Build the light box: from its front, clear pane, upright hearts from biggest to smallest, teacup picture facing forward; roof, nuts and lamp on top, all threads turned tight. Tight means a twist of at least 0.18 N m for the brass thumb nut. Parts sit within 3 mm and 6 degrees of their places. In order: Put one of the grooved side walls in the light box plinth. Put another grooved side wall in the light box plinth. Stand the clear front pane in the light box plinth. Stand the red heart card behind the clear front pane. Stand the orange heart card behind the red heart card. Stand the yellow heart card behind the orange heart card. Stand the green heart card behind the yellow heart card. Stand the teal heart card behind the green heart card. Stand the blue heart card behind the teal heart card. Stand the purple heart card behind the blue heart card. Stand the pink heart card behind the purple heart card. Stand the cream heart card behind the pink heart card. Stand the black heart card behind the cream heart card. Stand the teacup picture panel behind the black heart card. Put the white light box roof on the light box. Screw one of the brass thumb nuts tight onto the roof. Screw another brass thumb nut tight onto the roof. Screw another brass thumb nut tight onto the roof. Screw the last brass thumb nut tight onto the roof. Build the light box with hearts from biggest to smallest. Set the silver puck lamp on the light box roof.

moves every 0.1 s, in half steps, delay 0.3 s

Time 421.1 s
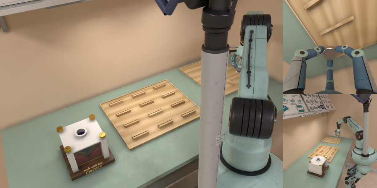C538 R631691541500600501541499591037t500475646i523513646m476514646e603593467

R397486436498474501500m513491495
R397488436498472501500
R397488436499472503500
R397490436499470503500
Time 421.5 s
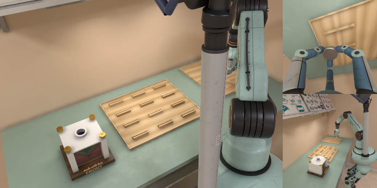C538 R612687529500600501527499596037t500475646i523513646m476514646e594579460

R397490436498470501500
R400488437498470501500
R400488437498468501500
R401488439498468501500
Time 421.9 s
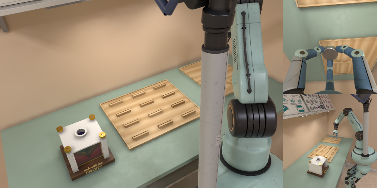C538 R587684513500600501502499600037t500475646i523513646m476514646e579565448

R395490436498466501500
R397490436498466501500
R397488436499466503500
R399488439499466503500
